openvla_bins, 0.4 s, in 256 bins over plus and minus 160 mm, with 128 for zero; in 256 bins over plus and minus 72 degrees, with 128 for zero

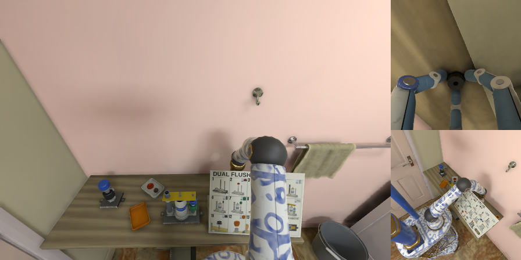R 215 345 853, 1 83 55, -85 30 -44, 35, tips 0 -26 146, 22 13 146, -22 13 147. Base. Camera 776, 0 -83 -55

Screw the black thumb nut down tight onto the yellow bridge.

128 128 128 128 128 128 19 128 132 128 125 127 128 131 125 128 128 128 128
